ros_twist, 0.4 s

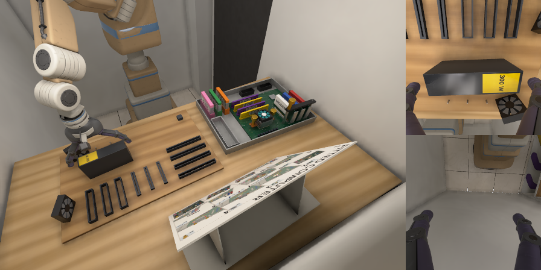R 404 -243 380, 0 0 -100, 0 100 0, 126, tips 0 -74 146, 0 74 147. L 266 687 91, 0 0 -100, 100 5 0, 126, tips 0 91 136, 0 -90 136. Base. Camera 117 1165 602, -26 -59 -76, -90 44 -3

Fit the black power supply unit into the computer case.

right_twist: {linear: {x: 0.000, y: 0.000, z: 0.000}, angular: {x: 0.00, y: 0.00, z: 0.00}}
right_gripper: {position: 0.126}
right_thumb: {thumb_x: 0.000, thumb_y: 0.000, thumb_z: 0.000}
right_index: {index_x: 0.000, index_y: 0.000, index_z: 0.000}
left_twist: {linear: {x: 0.001, y: -0.002, z: -0.013}, angular: {x: 0.00, y: 0.00, z: 0.00}}
left_gripper: {position: 0.126}
left_thumb: {thumb_x: 0.000, thumb_y: 0.000, thumb_z: 0.000}
left_index: {index_x: 0.000, index_y: 0.000, index_z: 0.000}
cmd_vel: {linear: {x: 0.000, y: 0.000}, angular: {z: 0.000}}
